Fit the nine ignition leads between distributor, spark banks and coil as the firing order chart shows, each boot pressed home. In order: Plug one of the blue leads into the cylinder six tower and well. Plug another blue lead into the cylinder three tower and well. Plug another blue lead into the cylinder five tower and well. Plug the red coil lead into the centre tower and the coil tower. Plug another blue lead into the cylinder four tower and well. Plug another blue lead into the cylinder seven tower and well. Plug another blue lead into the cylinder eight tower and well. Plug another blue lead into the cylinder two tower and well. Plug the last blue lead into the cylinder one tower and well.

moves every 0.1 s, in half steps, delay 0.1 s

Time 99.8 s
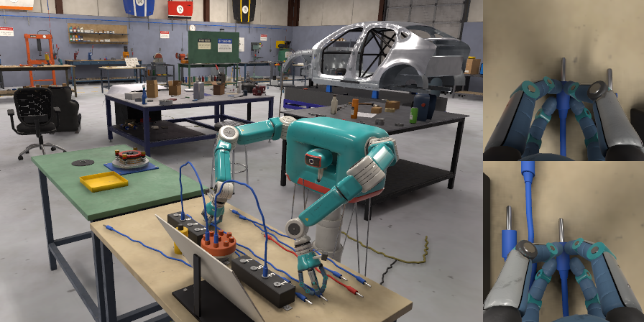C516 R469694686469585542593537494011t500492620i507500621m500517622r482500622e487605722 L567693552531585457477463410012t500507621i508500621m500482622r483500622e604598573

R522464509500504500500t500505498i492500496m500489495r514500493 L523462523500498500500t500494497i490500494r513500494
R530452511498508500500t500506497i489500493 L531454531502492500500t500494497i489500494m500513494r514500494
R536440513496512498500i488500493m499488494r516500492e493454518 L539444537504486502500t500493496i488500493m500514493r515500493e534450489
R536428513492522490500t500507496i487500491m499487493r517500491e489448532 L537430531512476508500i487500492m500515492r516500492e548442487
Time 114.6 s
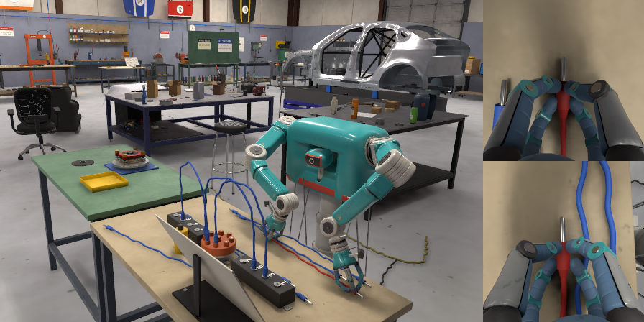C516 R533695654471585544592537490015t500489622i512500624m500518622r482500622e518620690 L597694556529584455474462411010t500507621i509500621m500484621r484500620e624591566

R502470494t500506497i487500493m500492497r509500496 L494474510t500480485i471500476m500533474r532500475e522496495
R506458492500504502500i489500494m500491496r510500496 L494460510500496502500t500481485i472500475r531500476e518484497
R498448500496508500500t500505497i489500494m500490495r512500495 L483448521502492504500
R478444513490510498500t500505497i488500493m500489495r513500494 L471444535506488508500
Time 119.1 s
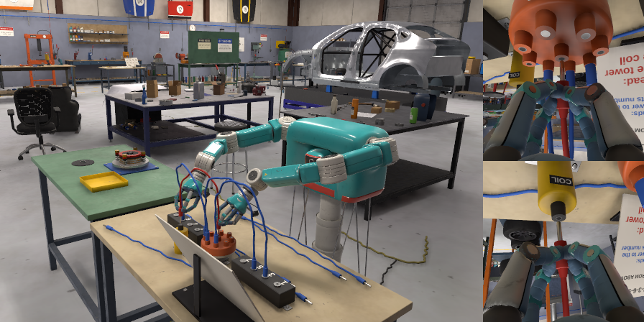C516 R447658626465576446519449416006t500495619i504500621m500514621r482500622e487611724 L485663611438574475574546451006t500503619i507500619m500483621r485500621e580602593

R502508502m496480487r528496481 L502508502m502525483r521497486
R502510502m496480487r528496481 L502508502m502525483r521497486
R502508500m496480487r528496481 L502504502m502525483r521497486
Ri477500481m496480487r528496481 L502500500m502525483r521497486
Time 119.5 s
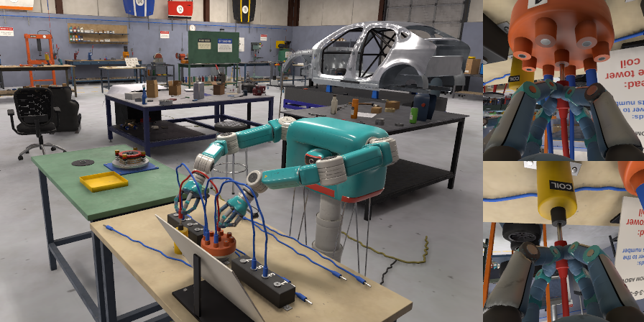C516 R447660626466577446518449416006t500495619i504500621m500514621r482500622e488613723 L485665612438574475574546451006t500503619i507500619m500483621r485500621e580603593

Rm496480487r529496481 Lm502525483r521497486
Rm496480487r529496481 Lm502525483r521497486
R502496502m496480487r529496480 Lm502525483r521497486
R502500502m495480487r529496480 L502502502m503525483r521497486
R502510502m495480487r529496480 L502510502m503525483r521497486
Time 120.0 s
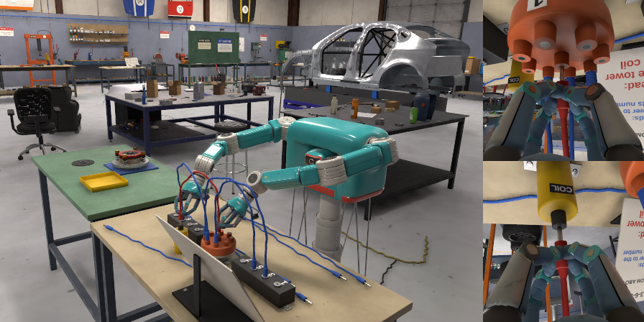C516 R447661625466577446518449416006t500495619i504500621m500514621r482500622e488613723 L485666611438574475574546451006t500503619i507500619m500483621r485500621e580604593

R502516502m495480487r529496480 L500516502m503525483r521497486
R500522502t500514490i475500479m495478486r530496479 L500522502t500486489i477500481m503528480r525497483
R500528500t500516488i473500476m495475483r533496475 L500526500t500484487i474500478m502531477r528497480
R500532500t500518485i470500471m496472479r536496471 L500526500500500498500t500482484i471500474m502534472r531497476
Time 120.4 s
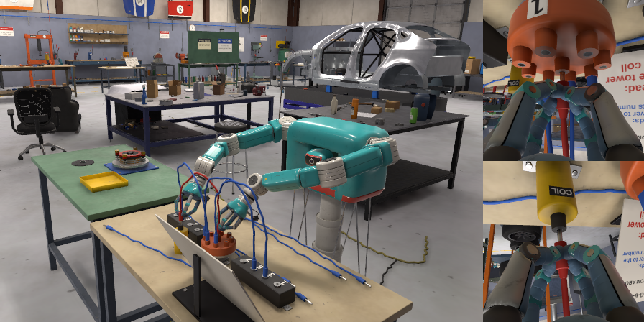C516 R447663625465576445518448417006t500495619i504500621m500514621r482500622e488615723 L485668611437573475574546450006t500503619i507500619m500483621r485500621e580606594

R498532502t500519484i469500469m496470477r537496469 L500530500t500482485m502534473r530497477
R496538500i469500470m496471478r537496470 L498536500m502534473r530497477
R496538500t500519485m500469474r535500473 L496534498m502534473r530497477
R498528500 Lm503534473r530497477
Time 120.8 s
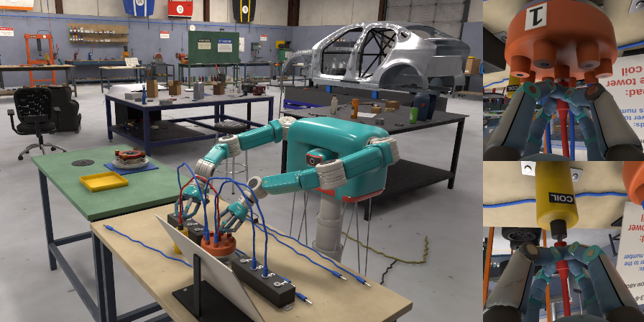C516 R447666625465576445519448417005t500495619i504500620m500514621r483500621e489616722 L485671611437573474574546450006t500502618i507500619m500483621r485500621e580608595

Lm500533474r531500475
hold
hold
hold
R500510502t500510493i482500487m500482489r520500489 L498510500t500491494i484500489m500519490r518500490
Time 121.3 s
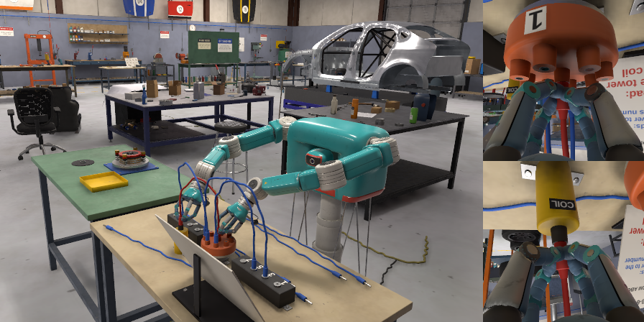C516 R447667625465576445519448417005t500495619i504500620m500514621r482500621e489617722 L485672611437573474574546450006t500502618i507500619m500483621r485500621e580609595

R502502502t500499500i499500500m500499500r501500500 L500502502t500501500i499500500m500501500r501500500
R502500502t500498500i501500500m500501500r499500500 L500500502t500502500i501500500m500499500r499500500e498492502
Rt500498500i503500500m500503500r498500500 L500500502t500503500i502500500m500498500r498500500
R502498502t500498499i503500499m500503500r498500499 L500498502t500503499i502500499m500497499r497500499
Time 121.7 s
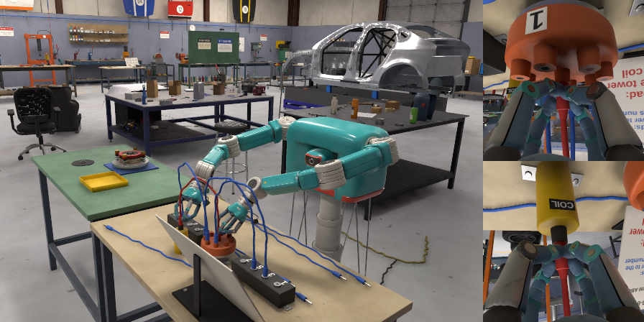C516 R447667625466577446518449416011t500492620i507500621m500516621r479500622e489616722 L485672612438574475574545451011t500505619i509500620m500481622r482500621e580607595

R502494504t500491501i512500500m500509500r493500500 L504494502t500512501i509500500m500492500r492500500
R508478514t500482502i521500501m500518501r484500500 L514478506t500520503i517500502m500482501r482500501
R517464526t500482503i520500502m500516502r485500501 L528464511t500520504i518500503m500485502r481500502
R527456539t500487503i515500502m500509502r493500501 L543458519t500514503m500492502r490500502
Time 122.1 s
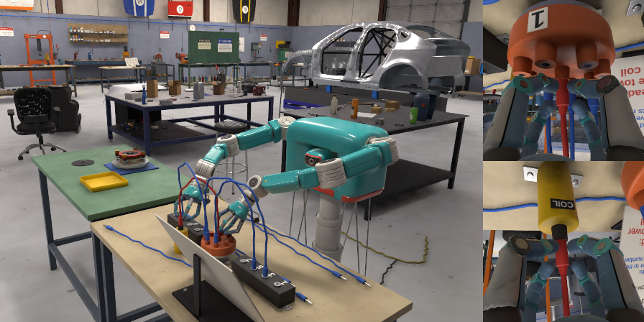C516 R448665627466577446518449416033t500480621i519500622m500527622r470500622e488616724 L487669612438574475574545451035t500519621i519500621m500471622r472500622e580606594

R535458549t500493502m500501501r501500501 L553458520t500508502i508500502m500501501r500500501
R542462565506494500500r505500500 L571460518498506494500i504500501m500504500r505500500
R542468581516486502500e480466575 L584466509496512486500t500502500e535452459
R524486579526476501500t500499500i501500500e486464556 L574482486493520474500
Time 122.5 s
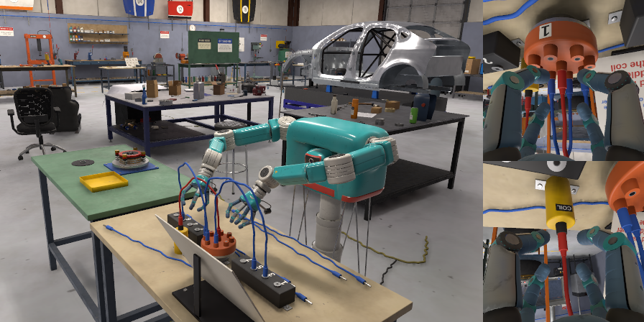C516 R455657639467578447520451415047t500470623i529500623m500531623r468500623e483612737 L500661616439576476574543448048t500530623i530500623m500468623r468500623e586600587

R502504568534470501500r501500500e493470530 L553498464489528466500r501500500
R490516558540466501500e496474510 L539508453489532462500
R488518558540464503500 L537510451489534460500
R490516560540466503500 L539510453489532460500
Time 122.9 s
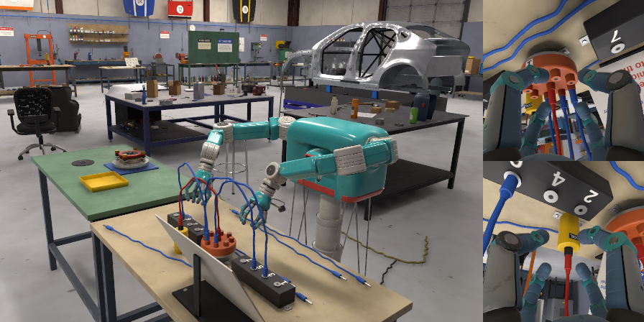C516 R456659655477591465544477413047t500470623i530500623m500531623r469500623e481604746 L512662607458589481568517428048t500530623i530500623m500469623r469500623e593589581

R490514560540466503500 L539508455489532460500
R490516558540466501500 L539510453489532460500
R488518558540466501500 L539510453489534462500
R490516558538466503500 L539510453487534462500
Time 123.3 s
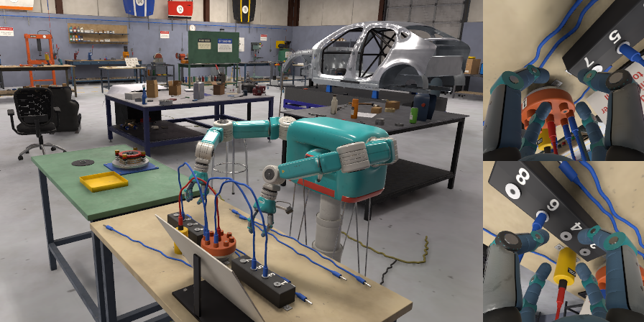C516 R453663669483598488565502424047t500470623i530500623m500531623r469500623e481602745 L521665597480596481550493414048t500530623i530500623m500469623r469500623e594587580

R492516558538466503500 L539510453487532460500
R490516560540466503500 L537510455489532460500
R490518560540464503500 L537510455489534462500
R490518558540464503500 L539512455487534462500
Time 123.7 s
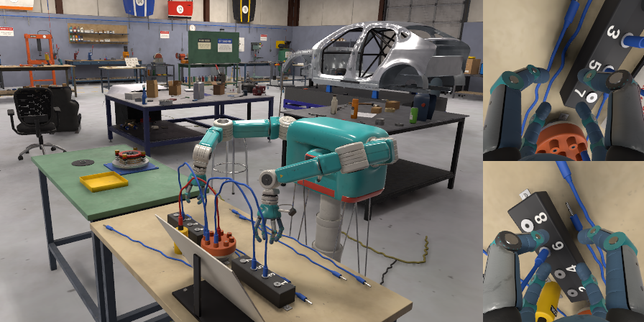C516 R451667680481598509580520444047t500470623i530500623m500531623r469500623e481601744 L528667588500597476527477407048t500530623i530500623m500469623r469500623e593588581

R492518556538466503500 L539512457487532462500e482506513
R492522550534470503500 L533516461489528464500e480510515
R491528542532474503500 L525522467491526470500e484514512
R493536530528476501500 L521534477491522474500
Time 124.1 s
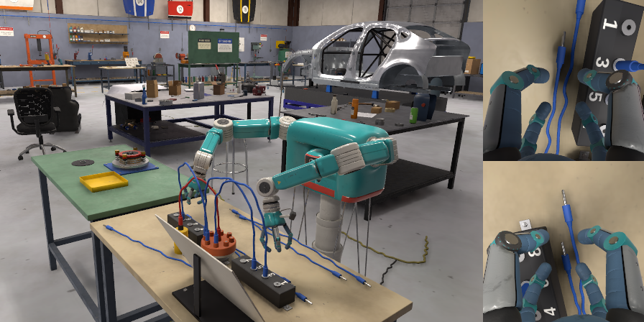C516 R449671692475592530590533472047t500470623i530500623m500531623r469500623e481601744 L536671578519592466497465406048t500530623i530500623m500469623r469500623e591590583

R493544520524478501500 L518542483491520476500
R492542514520482501500 L512542488493516480500
R494536510516486502500 L508534492496514484500
R498518506 L506518496
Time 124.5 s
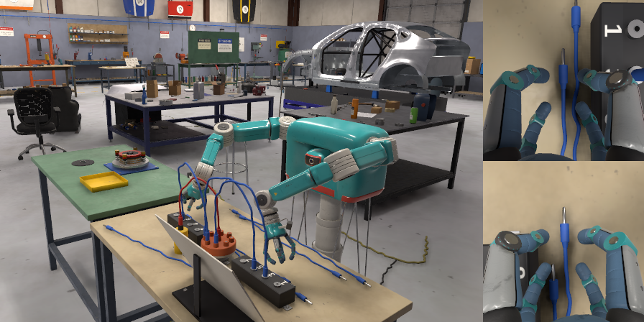C516 R446681697469585542593537493047t500470623i530500623m500531623r469500623e482607739 L539680574529585457477463410048t500530623i530500623m500469623r469500623e586598587

hold
L500498500
R502498500500500500500
hold
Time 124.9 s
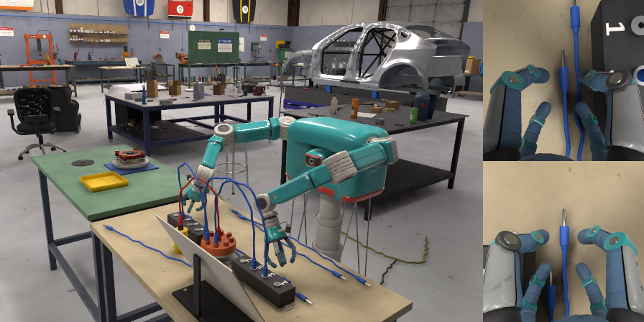C516 R446682697468585542593537495047t500470623i530500623m500531623r469500623e482607738 L539681574530585457476463410048t500530623i530500623m500469623r469500623e586599587

L502496502
R502496502
hold
R500496504t500505500i496500500m500496500r504500500 L502498498t500496500i496500500m500504500r504500500
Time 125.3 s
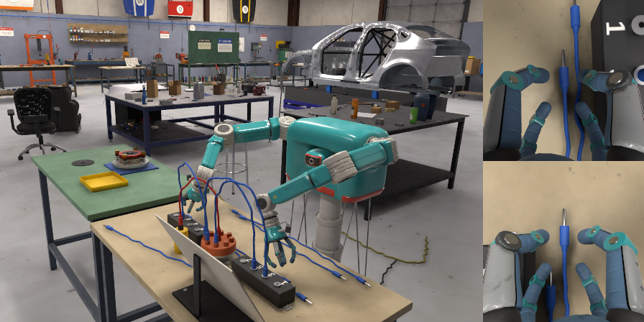C516 R446682697468585542593537495047t500470623i530500623m500531623r469500623e482607738 L539681574530585457476463410048t500530623i530500623m500469623r469500623e586598587

R492500516500498500500i495500500m500495500r505500500 L508506488500502500500i495500500m500505500
R487508528500496500500t500505500m500495500r505500500 L515516480500504500500t500496500i495500500m500505500r505500500
R487526526t500501500i499500500m500498500r502500500 L517532481i498500500m500502500r502500500
R490540516t500507498i490500497m500490497r510500497e502518498 L512542488t500493498i489500496m500511497r511500497
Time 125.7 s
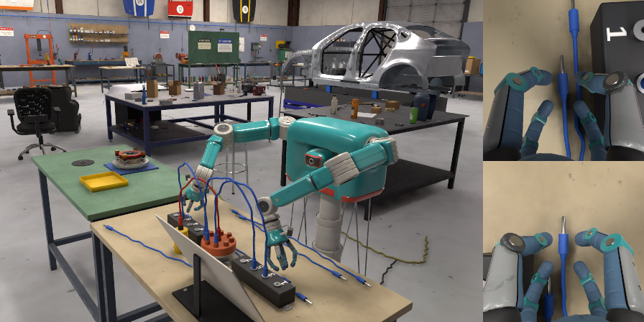C516 R444684701468585542593537496038t500475623i526500623m500526623r474500623e482607741 L541684571529585456474463411039t500526623i526500623m500474623r473500623e587599586

R494542508t500501500i498500500m500498500r502500500 L506542494t500498500i498500500m500502500r502500500
R496534506t500506498i492500497m500492497r508500497 L506532496t500494498i489500497m500510497r510500497
R498528506t500498501i502500501m500502501r498500501 L506526498498500500500t500502501i502500501m500498501r498500501
R500522504 L504522500i503500501
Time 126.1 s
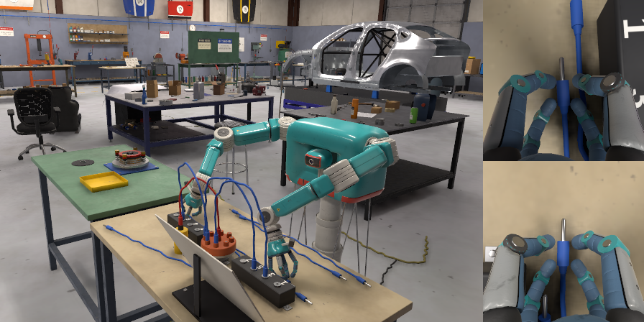C516 R443693703468585542593537496028t500479622i521500621m500521622r479500622e482611740 L542693569529585456474463411028t500522622i519500622m500480622r480500621e587606586

R502512502 L502512500r495500502
Lt500501501i504500501m500496501r495500502
Rm500502501r498500501 Lm500495502r494500503
Lr493500502
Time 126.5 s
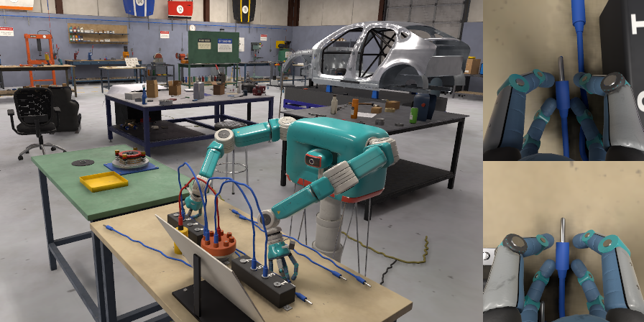C516 R443695703468585542593537496032t500476623i523500623m500522622r478500622e483614740 L542694569529585455474462411031t500524623i523500623m500480622r480500622e587608587

Rt500504500i497500500m500498501r502500501 Lt500496500i496500500m500500502r499500502
Rt500505500i496500501m500497501r503500501 Lt500494499m500502501r502500501
Rt500505500m500496501r504500501 Lt500494500i495500500
Rt500505500i495500500m500496500r505500500 Lt500495500i495500500m500497501r498500501
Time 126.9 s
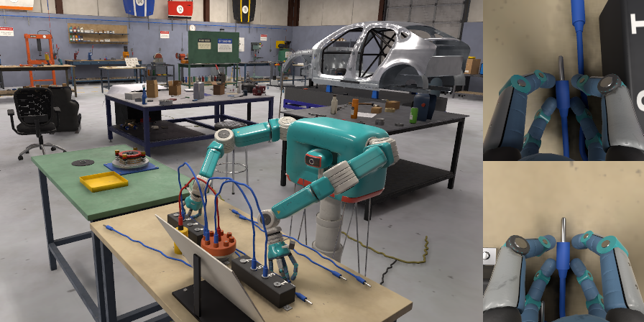C516 R443695703468585542593537496027t500480623i521500623m500520623r480500623e483614740 L542694569528585455474462411026t500520623i521500623m500481622r481500623e587608586

Rt500505500i494500500m500500501r501500500 Lt500496500i495500500
Rt500505500i494500500m500501500r499500500 Lt500495500i495500500
Rt500505500i494500500m500501500 Lt500495500i495500500
Rt500505500i494500500 Lt500495500i495500500
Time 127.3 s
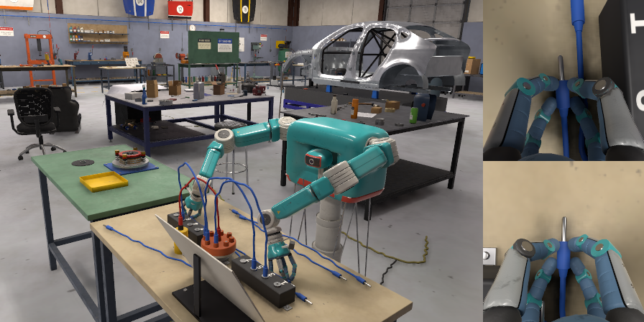C516 R443695703468585542593537496020t500486623i515500624m500519623r481500623e483614740 L542694569528585455474462411020t500514623i516500623m500481622r481500622e587608587

Rt500505500i494500500 Lt500495500i495500500
Rt500505500 Lt500495500i500500499
Rt500506496i490500494m500490496r510500496 L504506500t500495497i490500495m500506498r507500497
Rr510500496 Lt500488493i481500489m500517493r517500492
